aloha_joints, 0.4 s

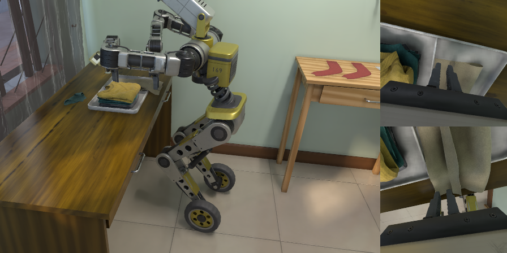R joints 104 -1 -98 113 101 -78 100, 248 69 793, 0 -2 -100, 21 -98 2, 15. L joints 98 31 -99 96 96 -85 76, 456 110 794, 0 0 -100, 21 -98 0, 15. Torso joints 240. Base. Camera -402 1469 1484, 27 -82 -51, -94 -34 5
[1.705, 0.544, -1.721, 1.673, 1.680, -1.482, 1.326, 0.14, 1.819, -0.026, -1.712, 1.977, 1.755, -1.355, 1.753, 0.13, 0.240, 0.000, 0.000, 0.000]

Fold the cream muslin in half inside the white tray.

[1.705, 0.538, -1.720, 1.673, 1.680, -1.482, 1.332, 0.08, 1.820, -0.013, -1.710, 1.992, 1.750, -1.351, 1.753, 0.08, 0.240, 0.000, 0.000, 0.000]
